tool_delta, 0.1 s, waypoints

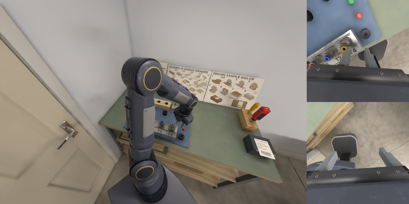R 503 401 -56, 0 100 0, 59 0 -80, 110. L 174 577 371, 0 100 0, 58 0 -81, 33. Base. Head 54 45. Camera 1597, 0 71 71, 100 0 0

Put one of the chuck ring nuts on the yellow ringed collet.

R500499500500500500500 L513525517500500543521 B500500499 E499500
